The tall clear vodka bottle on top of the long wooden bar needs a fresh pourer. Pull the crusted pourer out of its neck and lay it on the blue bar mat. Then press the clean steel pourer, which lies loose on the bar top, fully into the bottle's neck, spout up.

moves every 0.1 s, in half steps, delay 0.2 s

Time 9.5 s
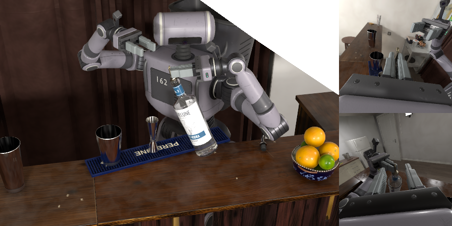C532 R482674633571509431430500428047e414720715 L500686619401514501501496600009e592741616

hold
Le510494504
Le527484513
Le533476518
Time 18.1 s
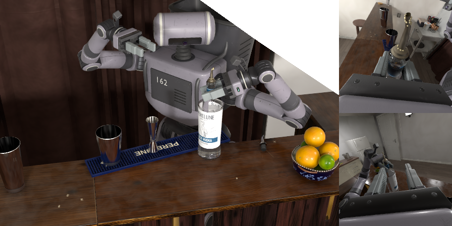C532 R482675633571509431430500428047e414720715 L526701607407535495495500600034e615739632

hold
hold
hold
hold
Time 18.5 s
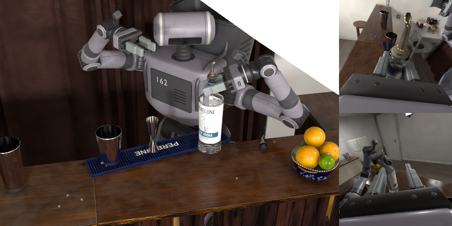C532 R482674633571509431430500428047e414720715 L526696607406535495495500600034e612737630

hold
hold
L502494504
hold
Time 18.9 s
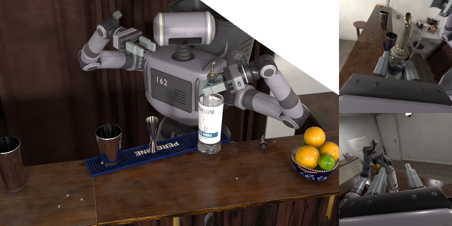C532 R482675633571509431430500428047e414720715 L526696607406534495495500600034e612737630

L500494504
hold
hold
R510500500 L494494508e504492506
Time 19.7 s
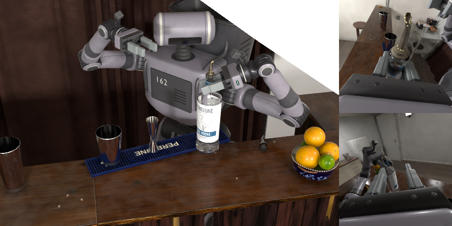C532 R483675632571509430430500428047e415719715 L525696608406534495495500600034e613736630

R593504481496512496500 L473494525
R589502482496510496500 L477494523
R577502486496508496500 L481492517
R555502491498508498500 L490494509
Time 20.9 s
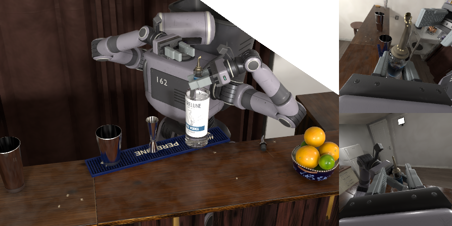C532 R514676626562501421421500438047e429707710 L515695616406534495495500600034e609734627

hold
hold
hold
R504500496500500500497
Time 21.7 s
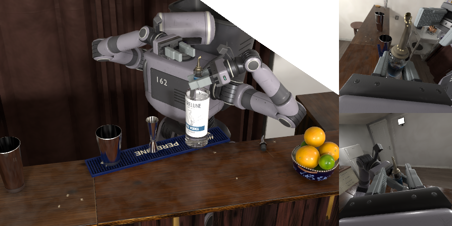C532 R515676624562501421421500438047e431707709 L515695616406534495495500600034e609734627

R530502467500500500497
R523502475
R515500485
R506500492
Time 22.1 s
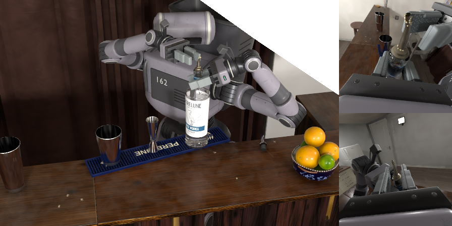C532 R521677617562502421421500438028e439707705 L515695615406534495495500600034e609734627

hold
hold
R500500502500500500472
hold
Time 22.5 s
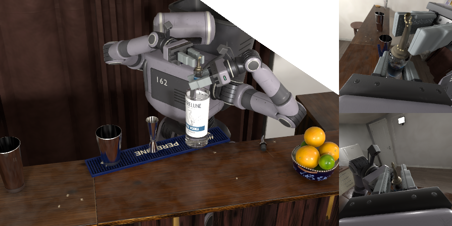C532 R524677615562502421421500438028e442708703 L515695615406534495495500600034e609734627

hold
hold
hold
hold
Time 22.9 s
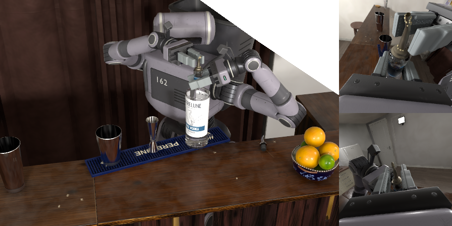C532 R524677615562502421421500438028e442708703 L515695615406534495495500600034e609734627

hold
R498498502
hold
hold
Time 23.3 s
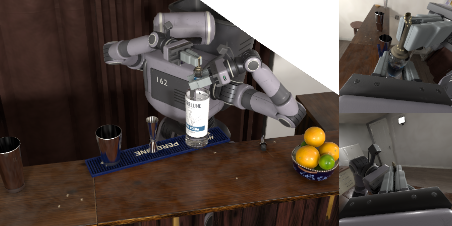C532 R524677615562502422421500438008e442708703 L515695615406534495495499600034e608734627

Re500486508
R500498502e499468520
Re503458526
Re507456528
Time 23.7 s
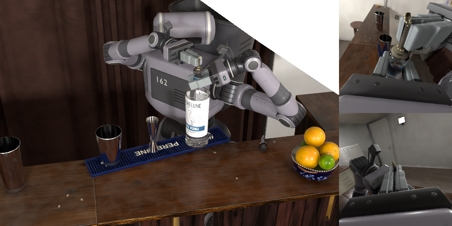C532 R524677615562502422422500438008e442707704 L515695615406535495495499600034e608734627

R500498502e509458528
Re513462527
Re513468523
R502498502e513474521
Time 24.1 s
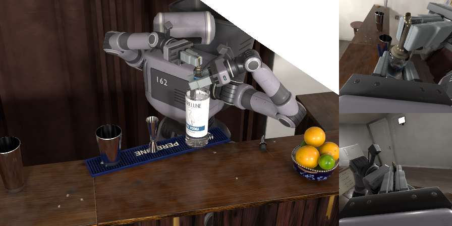C532 R524677615562502421421500438008e443698709 L515695615406535495495500600034e608734627

R500494502e511478515
R500488502
R500478502
R498470502
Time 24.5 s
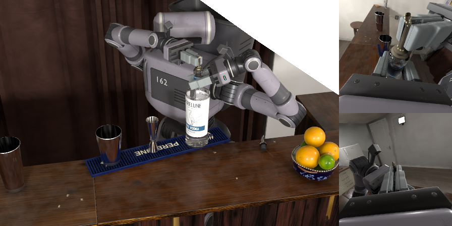C532 R524677615562502421421500438008e446692713 L515695616406534495495500600034e609734627

R498462502
R496454504
R500476502
R504480500
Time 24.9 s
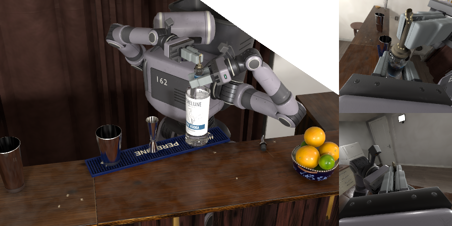C532 R523672615562502421421500438008e447693713 L515695616406535495495499600034e608734627

R504480500
R500480502
R500482502
hold
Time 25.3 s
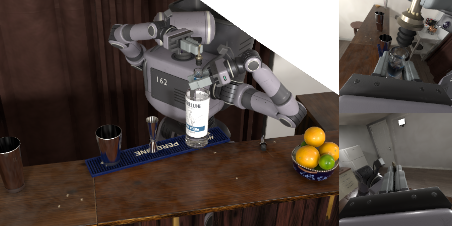C532 R524666615562502421421500438008e449693711 L515695615406534495495500600034e609734627

R502498502
hold
hold
L508494492500496500500
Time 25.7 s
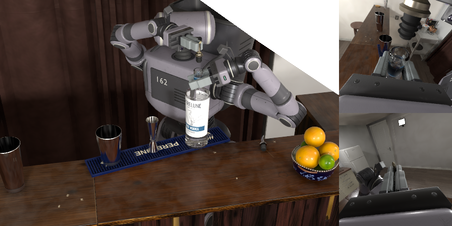C532 R524664615562502421421500438008e450693711 L515695616406534495495500600034e609734627

L519496481500488500500
R496500508502500496500 L536496464498478500500
R489500517508500490500 L550496452498472500500
R474502531517498483500 L561494441500466500500
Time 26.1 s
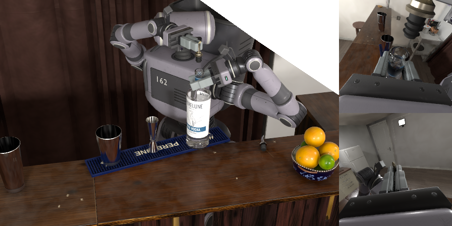C532 R523664615562502421421500438008e450693711 L517695613406534491491500600034e610735628

R462508536523496473500e450488536 L563496435500462500500
R448522532530496467500 L563498433500460500500
R439536523534496464500 L565500433500460500500
R435544517536496462500 L567500433500460500500
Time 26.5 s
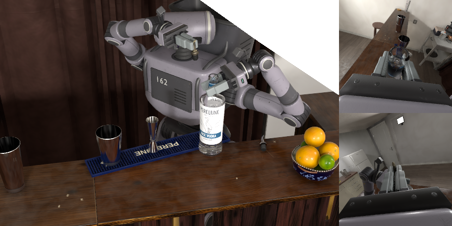C532 R518665620563502422423517439008e443691716 L529695601411534469467500594034e614737632

R433546513534494462500 L567500435500462500500
R433546511534494462500 L567500437500462502500
R433546509536496462500 L567500437500460500500
R433546511536496462500 L567500437500460500500
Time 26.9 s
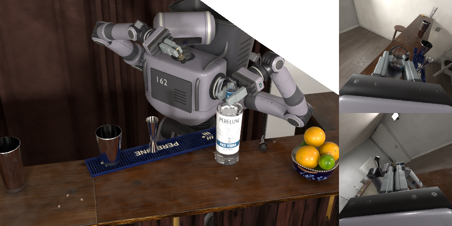C532 R505674623566504425435552446008e429695721 L543696586424534445441501581034e618739635

R431548511534496462500 L569500437500462500500
R431546511534496462500 L569502439500462500500
R433546509534496462500 L569500439500460500500
R433546511534496462500 L569500439500460500500
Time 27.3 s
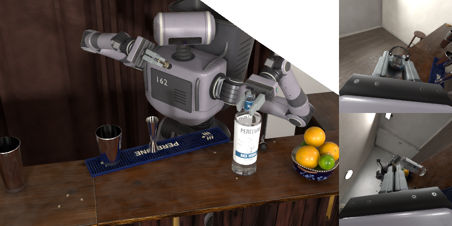C532 R491684625569504428456581462008e416705724 L558697572443534425420500561034e619740637

R433544511534496464500 L565500443500464500500
R439540509530496465500 L552506457502470500500
R449534510525496471500 L536512470502478500500
R464526508519498479500 L517514487
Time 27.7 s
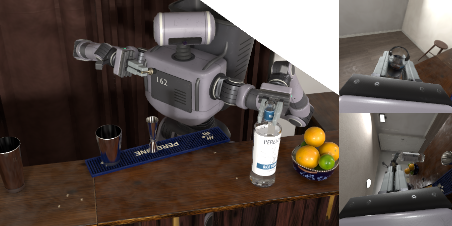C532 R478693627571502430479596482008e406716728 L571698560464534413408501538034e619740636

R476514505513498487500 L504514498
R490506504
L498500506
hold
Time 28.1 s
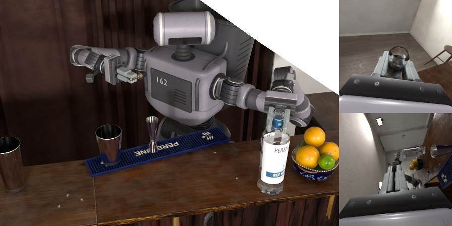C532 R468699628573500432499600500008e402723730 L578702553476534409403500526034e620740638

L500500504502500500500
L500496502500500500500
hold
hold
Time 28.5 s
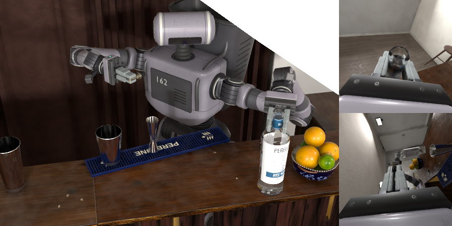C532 R468700628573500432500600500008e402723730 L578702554475533409404500526034e621740638

hold
hold
hold
hold
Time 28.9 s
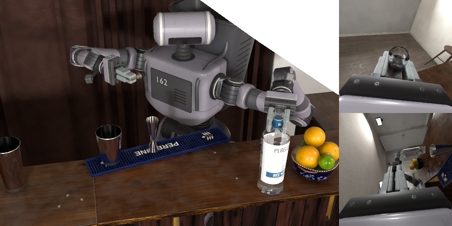C532 R468700628573500432500600500008e402723730 L578702554475533409403500526034e620740638

hold
L500494502500500500530
L500498502
hold
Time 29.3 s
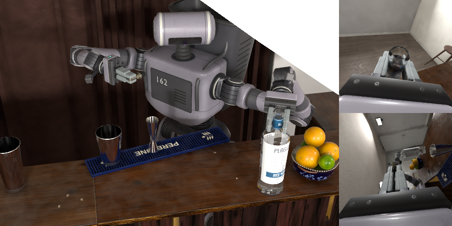C532 R468700628573500432500600500008e402723730 L578702554475533409404500526034e620740638

hold
hold
L502504504
L505504518502500500503
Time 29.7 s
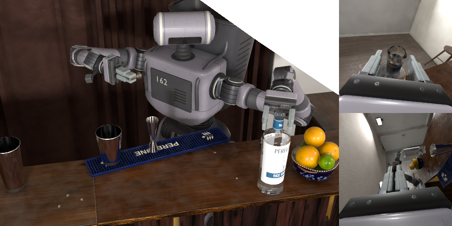C532 R468699629573500432500600500008e402723730 L578701554475533409404500526064e620740638

L510498541
L515492565502498500503
L500498580506500498500
L476516587514502495503
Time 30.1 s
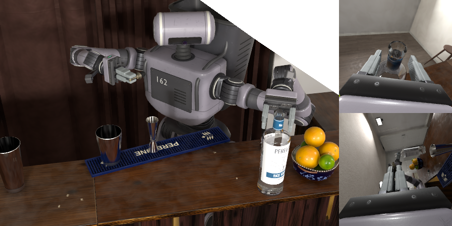C532 R468700628573500432500600500008e402723730 L579702558475534409404500526067e622741640

L452534580520502493500
L436544571524502493500
L427550566526504493500
L425552564526504491505
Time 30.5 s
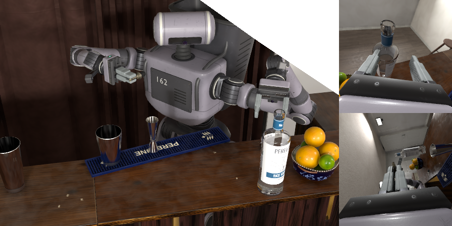C532 R468700629573500432500600500008e402723730 L575705576476542412404500527073e624741642

L427552564524504491500
L427550566524502493503
L431548563524502493500e456480460
L437544557524502493500e461470470
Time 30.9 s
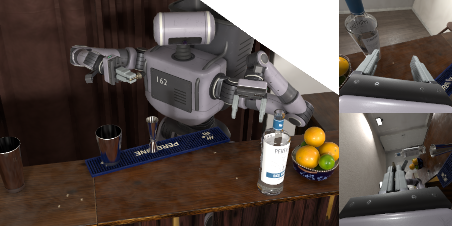C532 R468700629573500432500600500008e402723730 L561714588477557421404501529078e618739635

L439540555524502495500e471462481
L437540557526498495500e467452482
L435544561528492495505e459448480
L433546565532484498500e445444477
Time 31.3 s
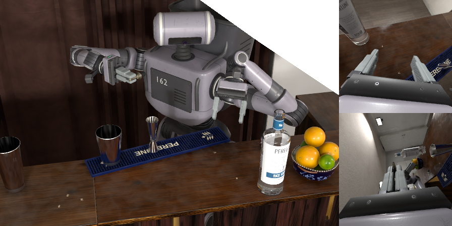C532 R468699628573500432500600500008e402723730 L545725602479572434405500530081e610733628

L433546567534480498500e441440481
L433542565536474500500e440434491
L437538561538468500504e444436497
L443534555538466502500e444448499
